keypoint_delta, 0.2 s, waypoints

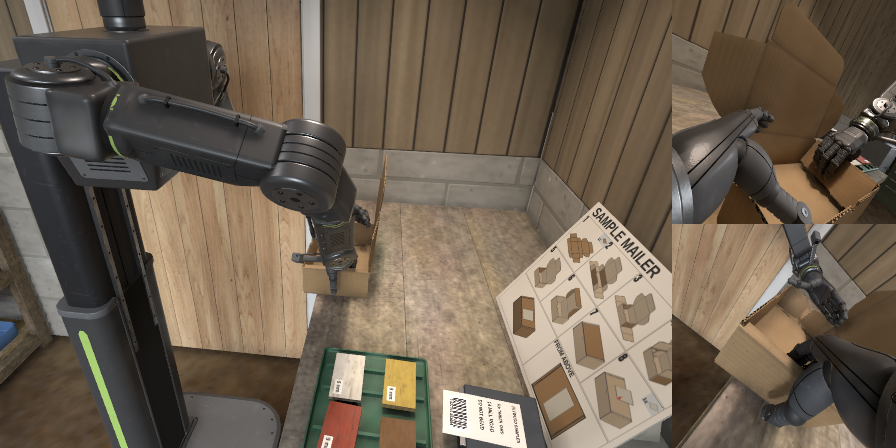R 10 583 780, 1 100 7, 14 -7 99, 47, tips 12 10 104, 18 69 105, 3 69 105, -11 70 102, -23 72 92. L 17 533 963, -17 31 -93, -94 23 25, 81, tips 15 31 88, 18 -110 90, 4 -111 91, -10 -111 88, -26 -107 67. Base. Camera 1440, 1 48 88, 100 -2 0

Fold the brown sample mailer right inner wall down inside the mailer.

R499499493503501519501495509t500500500i500500500m500499500r501501500l500501500 L501505500497496499497497499t490499501i500500500m501500499r500500500l498500498 B500500500
